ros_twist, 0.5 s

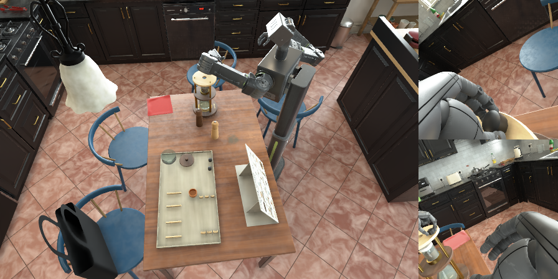R 301 -342 448, 8 86 -50, 100 -9 0, 27, tips 13 20 105, 18 59 106, 3 59 106, -11 60 102, -23 61 92. L 534 12 348, -1 1 -100, -90 43 1, 18, tips 13 -24 104, 20 -55 105, 5 -54 105, -8 -33 51, -18 -33 46. Base. Camera -268 1220 1516, 32 -49 -81, -84 -55 0

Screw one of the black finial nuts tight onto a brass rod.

right_twist: {linear: {x: 0.000, y: -0.001, z: 0.000}, angular: {x: 0.00, y: 0.00, z: 0.00}}
right_gripper: {position: 0.027}
right_thumb: {thumb_x: 0.000, thumb_y: 0.000, thumb_z: 0.000}
right_index: {index_x: 0.000, index_y: 0.000, index_z: 0.000}
right_middle: {middle_x: 0.000, middle_y: 0.000, middle_z: 0.000}
right_ring: {ring_x: 0.000, ring_y: 0.000, ring_z: 0.000}
right_little: {little_x: 0.000, little_y: 0.000, little_z: 0.000}
left_twist: {linear: {x: 0.001, y: -0.001, z: 0.002}, angular: {x: 0.01, y: 0.01, z: -1.43}}
left_gripper: {position: 0.004}
left_thumb: {thumb_x: -0.001, thumb_y: 0.012, thumb_z: 0.004}
left_index: {index_x: 0.000, index_y: -0.004, index_z: 0.002}
left_middle: {middle_x: -0.002, middle_y: -0.004, middle_z: 0.002}
left_ring: {ring_x: 0.000, ring_y: -0.002, ring_z: -0.003}
left_little: {little_x: 0.000, little_y: -0.002, little_z: -0.003}
cmd_vel: {linear: {x: 0.000, y: 0.000}, angular: {z: 0.000}}
